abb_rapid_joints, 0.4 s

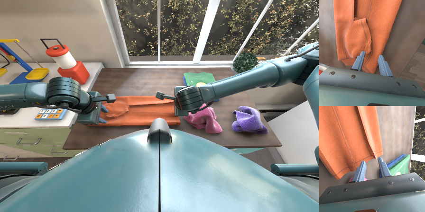R joints 91 31 -111 130 -137 82 17, 409 -82 833, 56 1 -83, 83 1 56, 36. L joints 93 70 -108 140 -114 76 -14, 335 241 835, 23 0 -97, -97 -2 -23, 39. Torso joints 320. Base. Head 0 54. Camera 102 0 1237, 58 0 -81, 0 -100 0
T_ROB_R: MoveAbsJ [90.8,30.7,-110.7,129.5,-136.7,81.8,17.1], vmax, fine, tool0;
T_ROB_R: g_MoveTo 35.9;
T_ROB_L: MoveAbsJ [92.9,69.7,-107.9,140.4,-114.2,75.9,-14.3], vmax, fine, tool0;
T_ROB_L: g_MoveTo 39.3;
Set_torso [319.6];
Set_base [0.0,0.0,0.0];
Set_head [0.1,54.4];

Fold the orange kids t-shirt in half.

T_ROB_R: MoveAbsJ [97.1,32.4,-103.8,125.4,-110.0,79.0,5.5], vmax, fine, tool0;
T_ROB_R: g_MoveTo 40.3;
T_ROB_L: MoveAbsJ [99.3,67.7,-105.1,135.4,-95.8,81.6,-20.7], vmax, fine, tool0;
T_ROB_L: g_MoveTo 44.3;
Set_torso [322.7];
